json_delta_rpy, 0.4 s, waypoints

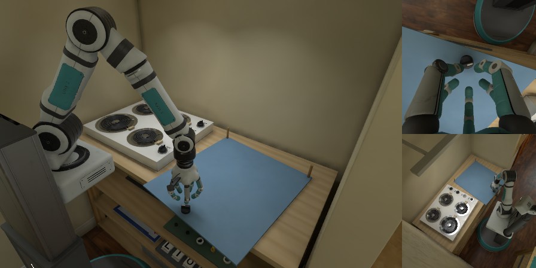R 278 -343 84, 1 1 -100, 75 66 1, 44, tips 0 -30 147, 29 -10 146, 17 24 146, -18 24 147, -28 -10 146. Base. Camera -275 -738 761, 74 44 -51, 52 -85 2

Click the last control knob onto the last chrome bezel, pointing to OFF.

{"arm": {"position": {"x": -10.2, "y": -6.3, "z": -2.0}, "rotation": {"roll": -0.3, "pitch": 0.3, "yaw": -0.1}, "grip": 0.29, "thumb": {"thumb_x": 0.0, "thumb_y": 0.6, "thumb_z": 0.0}, "index": {"index_x": 0.6, "index_y": -0.1, "index_z": 0.1}, "middle": {"middle_x": 0.4, "middle_y": 0.4, "middle_z": 0.5}, "ring": {"ring_x": 0.0, "ring_y": -0.1, "ring_z": 0.0}, "little": {"little_x": -0.8, "little_y": -0.1, "little_z": 0.1}}, "base": {"forward": 0.0, "left": -0.1, "turn_left": 0.0}}
